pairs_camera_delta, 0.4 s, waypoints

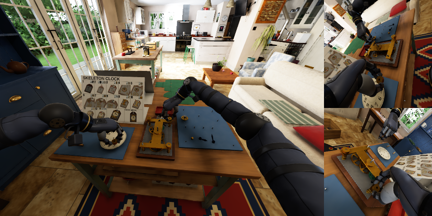R 47 59 631, -1 80 59, -96 15 -22, 16, tips 15 31 124, 24 62 125, 5 62 124, -10 43 56, -22 42 51. L -210 143 472, 0 80 60, -76 39 -51, 16, tips 15 -31 124, 24 -62 125, 6 -62 125, -10 -42 56, -22 -42 51. Base. Camera 515, 0 -80 -60

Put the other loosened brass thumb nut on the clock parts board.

R: position x=+1 y=-2 z=-2 rotation rx=+0.2 ry=+0.1 rz=-0.1 grip=-14 thumb thumb_x=+1 thumb_y=+10 thumb_z=-3 index index_x=-2 index_y=-5 index_z=-1 middle middle_x=+1 middle_y=-5 middle_z=-2 ring ring_x=+0 ring_y=+1 ring_z=+0 little little_x=+1 little_y=-1 little_z=+1 | L: position x=+1 y=+5 z=+4 grip=-15 thumb thumb_x=+2 thumb_y=-16 thumb_z=-5 index index_x=-2 index_y=+9 index_z=-3 middle middle_x=+0 middle_y=+7 middle_z=-3 ring ring_x=+0 ring_y=+1 ring_z=+0 little little_x=+1 little_y=+1 little_z=+1 | base forward=+0 left=+0 turn_left=+0.0
